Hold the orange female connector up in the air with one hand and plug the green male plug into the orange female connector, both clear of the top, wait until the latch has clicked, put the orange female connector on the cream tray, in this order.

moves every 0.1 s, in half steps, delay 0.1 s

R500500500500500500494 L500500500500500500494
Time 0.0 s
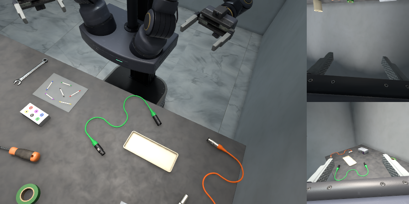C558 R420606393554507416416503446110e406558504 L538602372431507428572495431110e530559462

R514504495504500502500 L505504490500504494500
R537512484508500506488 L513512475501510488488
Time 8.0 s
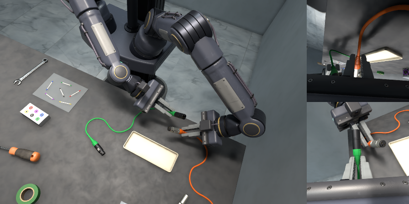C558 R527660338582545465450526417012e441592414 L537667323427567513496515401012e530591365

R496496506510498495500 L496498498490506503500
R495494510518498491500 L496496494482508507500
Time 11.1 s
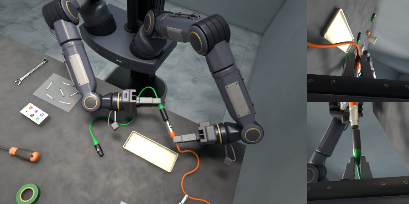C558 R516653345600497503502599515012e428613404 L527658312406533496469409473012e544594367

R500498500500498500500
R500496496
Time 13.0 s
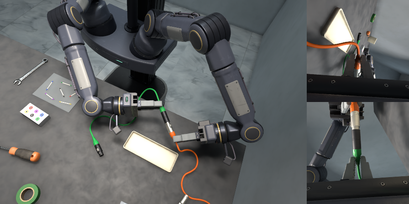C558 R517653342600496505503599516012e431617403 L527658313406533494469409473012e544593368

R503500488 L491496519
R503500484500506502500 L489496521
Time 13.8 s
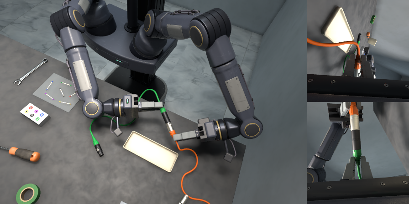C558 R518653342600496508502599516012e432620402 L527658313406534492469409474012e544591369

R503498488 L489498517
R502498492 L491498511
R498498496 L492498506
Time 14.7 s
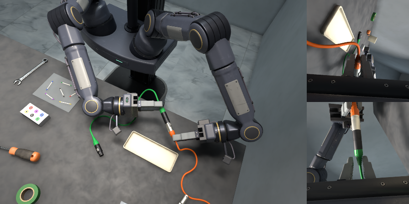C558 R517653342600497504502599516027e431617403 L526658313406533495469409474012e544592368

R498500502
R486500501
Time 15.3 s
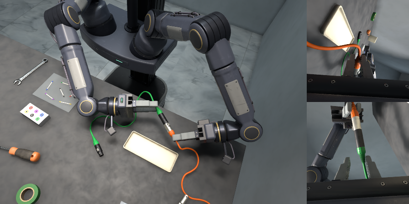C558 R512653341600497504502599516034e427617403 L526658314406533496469409473012e544592368

R464498500 L494498496513492485500
R468492500498500500500 L490496497519488477500
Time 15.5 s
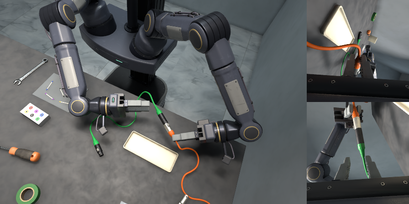C558 R505653341600497504503599516034e424615403 L526658313406535495468410472012e544592368

R468488502 L488496495520486473500
R470482504 L488498495522484473500
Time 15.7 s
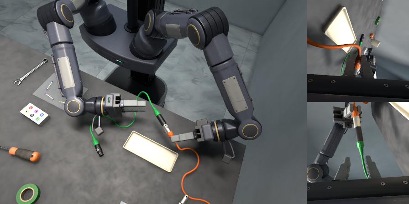C558 R502653341600497504502599516034e423615403 L525658313410542494462414465012e541589370

R474480501500502500500 L490500495522484471500
R478474501 L490500495522484471500
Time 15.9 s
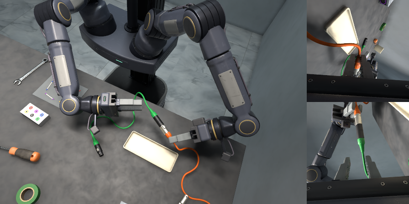C558 R499651341600497504503599516034e421614404 L524658312415552493456422456012e538585371

R482468503 L488500495522484473500
R488462505 L488502495522484473500
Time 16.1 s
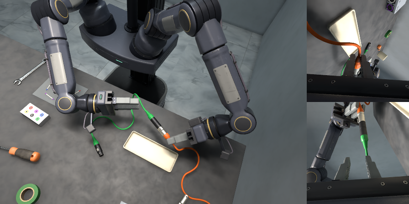C558 R497649341600497503503599516034e419612405 L523658311421561493451431447012e534581373

R492462504498500498500 L488504495522484471500
R496468504 L488506495522484471500
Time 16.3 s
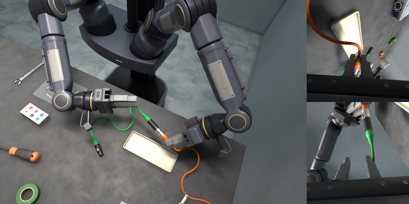C558 R495645341600497503503599516034e418609406 L521659310428569494448441439012e531579374

R496480502500502500500 L486508497522484473500e454496493
L486510497522484473500
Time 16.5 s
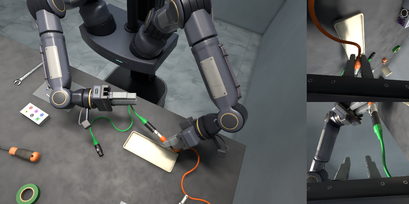C558 R495642341600496502503599515034e417607407 L520660309437577496446452431012e527578375

R500496504 L486510495522484473500
R500498504 L488512495522484473500
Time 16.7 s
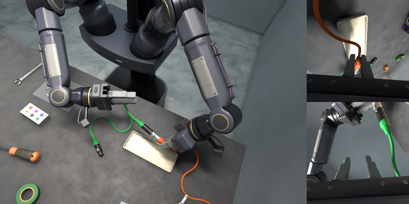C558 R495641341600497502503599515034e417606407 L519661309445583499446463424012e521577374

L488512497522486471500
L488510497521486475500
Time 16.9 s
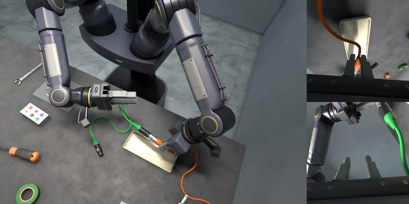C558 R495641341600497502503599515034e417606407 L517663308454589503448475418012e517578373

L488510497519488477500
L490510499515490481500
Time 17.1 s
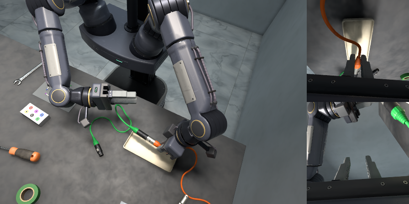C558 R495641341600497502503599515034e417606407 L516664307462592508450487415012e512580371

L492506500511492487500
L496500502506496494500
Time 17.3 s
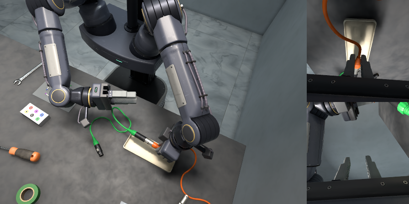C558 R495641341600497502503599515034e417606407 L515665307469594512452495412012e509582370

hold
hold
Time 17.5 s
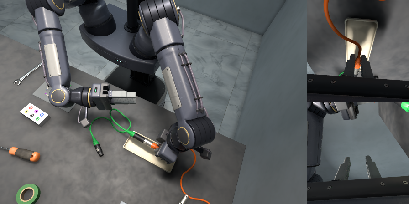C558 R495641341600497502503599515034e417606407 L515666307471595514454499411012e508583369

hold
L500510502
L500522502
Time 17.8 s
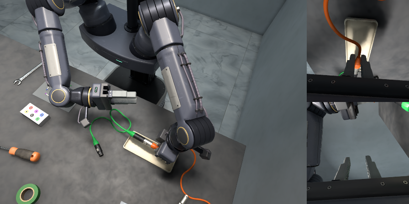C558 R495641341600497502503599515034e417606407 L515666307472595514454499411012e508583369

L500532502
L500534502
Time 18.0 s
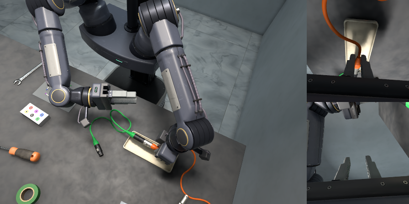C558 R495641341600497502503599515034e417606407 L515668307471595514454499411012e508584368

L500536502
L500532502
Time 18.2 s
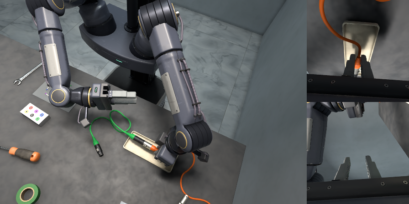C558 R495641341600497502503599515034e417606407 L515672307471595514454499411012e508585367

L500524502
L498518502
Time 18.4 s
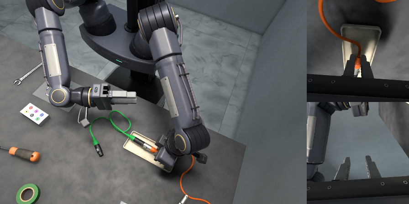C558 R495641341600497502503599515034e417606407 L515676307471595514454499411012e508587366

L498508502
hold
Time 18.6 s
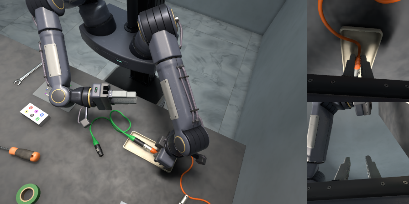C558 R495641341600497502503599515034e417606407 L515678307471595514454499411012e508588365

hold
L500498502500500500510
hold
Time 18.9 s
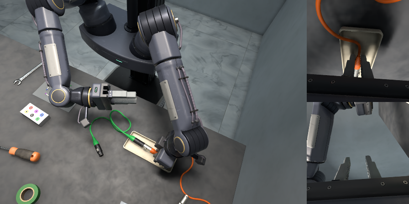C558 R495641341600497502503599515034e417606407 L515678307471595514454499411012e507588365

hold
hold
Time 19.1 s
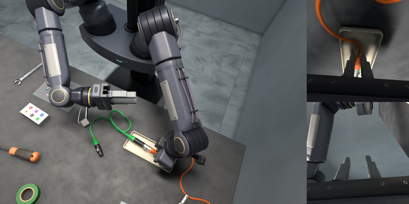C558 R495641341600497502503599515034e417606407 L515678307471595514454499411012e508588365

hold
hold
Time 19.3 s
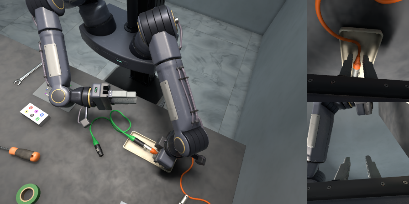C558 R495641341600497502503599515034e417606407 L515678307471595514454499411022e508588365

L500494502
L502484502
L508470500500500500523
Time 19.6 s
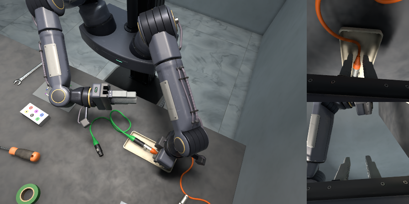C558 R495641341600497502503599515034e417606407 L515678306471595514454499411022e508588365

L514448501
L518428507500500500538e505478518
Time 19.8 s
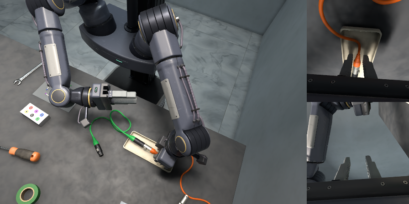C558 R495641341600497502503599515034e417606407 L515676306471595514454499411022e508587366

L519414517
L518416527
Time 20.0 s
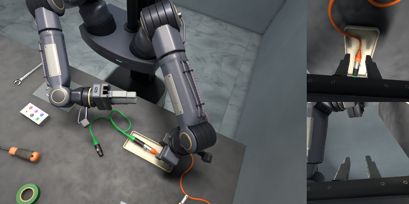C558 R495641341600497502503599515034e417606407 L518668306471595514454499411042e509585367

L514428533
L510446533
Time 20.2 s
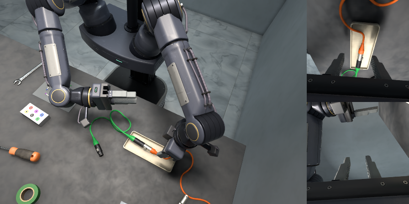C558 R495641341600497502503599515034e417606407 L520659309471595514454499411060e510580371

L503470522
hold
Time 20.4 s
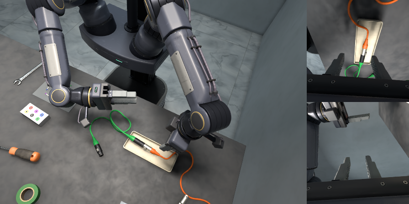C558 R495641341600497502503599515034e417606407 L521654312471595514454499411060e511576375

hold
hold
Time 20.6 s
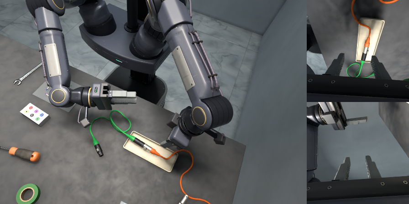C558 R495641341600497502503599515034e417606407 L521652313471595514454499411060e511575376

hold
hold
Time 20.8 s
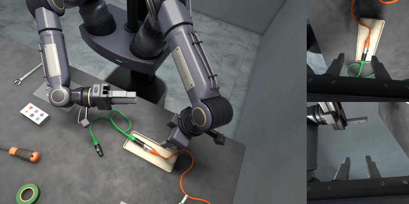C558 R495641341600497502503599515034e417606407 L521653313471595514454499411060e511576376

hold
hold
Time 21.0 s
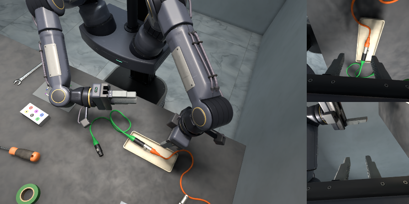C558 R495641341600497502503599515034e417606407 L521653313471595514454499411060e511576376

hold
hold
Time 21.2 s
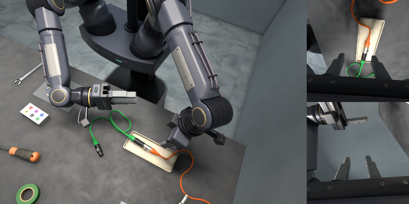C558 R495641341600497502503599515034e417606407 L521653313471595514454499411060e511576376

hold
hold
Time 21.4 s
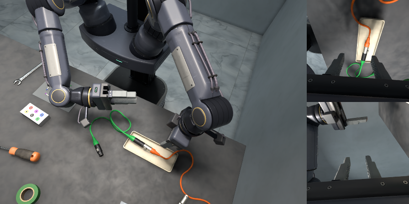C558 R495641341600497502503599515034e417606407 L521653313471595514454499411060e511576376

done
